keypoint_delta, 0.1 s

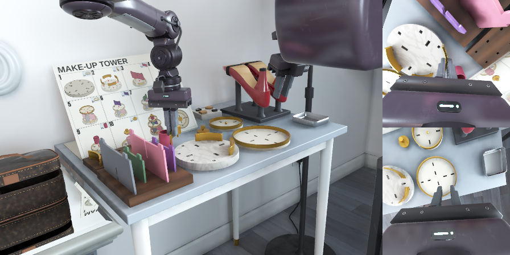R 253 237 986, -15 94 31, 90 0 44, 20. L -71 309 902, 0 100 0, -95 0 30, 4. Base. Camera 389, -2 32 95, 100 6 0

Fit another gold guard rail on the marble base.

R500500500 L514509501505501496497501504 B500500500
